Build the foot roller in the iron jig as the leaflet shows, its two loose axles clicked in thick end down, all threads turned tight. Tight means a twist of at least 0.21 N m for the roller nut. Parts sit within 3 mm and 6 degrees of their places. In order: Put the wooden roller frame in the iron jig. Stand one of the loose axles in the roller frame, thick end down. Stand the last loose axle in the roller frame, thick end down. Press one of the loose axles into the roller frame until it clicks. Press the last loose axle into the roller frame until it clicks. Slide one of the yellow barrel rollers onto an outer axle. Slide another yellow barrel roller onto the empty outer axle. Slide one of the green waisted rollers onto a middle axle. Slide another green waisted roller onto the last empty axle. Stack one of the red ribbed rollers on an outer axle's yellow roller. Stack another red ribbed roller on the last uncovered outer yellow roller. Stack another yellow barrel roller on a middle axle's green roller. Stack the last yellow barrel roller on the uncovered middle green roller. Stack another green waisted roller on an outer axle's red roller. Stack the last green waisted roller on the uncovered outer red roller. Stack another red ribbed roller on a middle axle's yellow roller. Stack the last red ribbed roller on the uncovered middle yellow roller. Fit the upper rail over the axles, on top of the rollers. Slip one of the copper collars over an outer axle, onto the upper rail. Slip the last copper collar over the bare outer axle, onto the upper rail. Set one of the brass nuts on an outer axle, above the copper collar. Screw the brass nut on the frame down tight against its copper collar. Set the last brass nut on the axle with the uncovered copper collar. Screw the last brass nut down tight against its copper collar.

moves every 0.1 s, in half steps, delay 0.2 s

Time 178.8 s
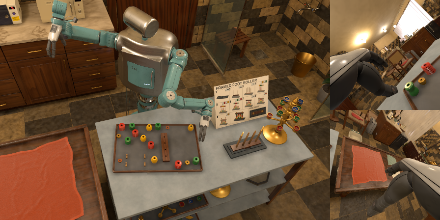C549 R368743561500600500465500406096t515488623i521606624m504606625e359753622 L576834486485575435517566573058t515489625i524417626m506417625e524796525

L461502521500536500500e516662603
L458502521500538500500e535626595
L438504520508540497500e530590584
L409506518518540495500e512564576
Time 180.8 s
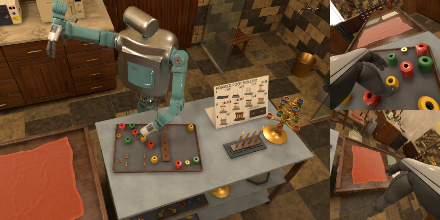C549 R368743561500600500465500406096t515488623i521606624m504606625e359753622 L489854500479594527579500561058t515489625i524417626m506417625e544841558

hold
hold
L502518499t500497500i500503500m500503500e517502503
L501536502t500496500i500505500m500505500e529502507
L502542503t500496500
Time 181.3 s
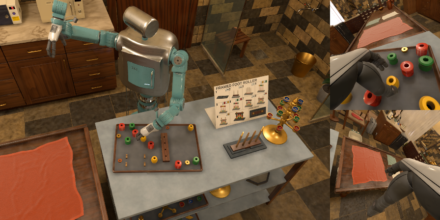C549 R368743561500600500465500406096t515488623i521606624m504606625e359753622 L489856500479594527579500561055t515488625i524418626m506418625e545841559

L501538502t500496500i500505500m500505500
L501526502t500496500i500505500m500505500
Lt500496500i500505500m500505500
Lt500496500i500505500m500505500
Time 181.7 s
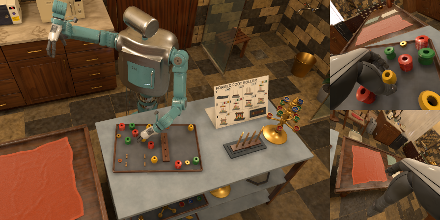C549 R368743561500600500465500406096t515488623i521606624m504606625e359753622 L490863501479594527579500561046t515484625i524423626m506423625e548842561

Lt500496500i500506500m500505500
Lt500495500i500506500m500505500
Lt500495500i500506500m500505500
Lt500499500i500506500m500505500
